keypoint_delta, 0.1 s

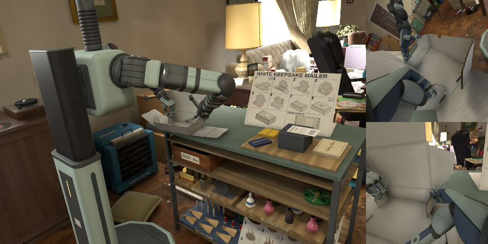R 18 490 1355, -64 62 45, 65 13 75, 81, tips 13 -23 96, 21 103 96, 3 103 97, -11 103 95. L -120 510 1496, 4 100 6, -81 -1 58, 0, tips 14 -31 103, 17 -42 104, 4 -40 104, -10 -37 102. Base. Camera 1283, -3 35 94, 100 9 0

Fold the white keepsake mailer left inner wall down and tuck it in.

R504508503495496492492505492t499500500i493498500m500500500r500500500 L500501501500500500500500500t501478489i500513494m501508495r501503498 B500500500
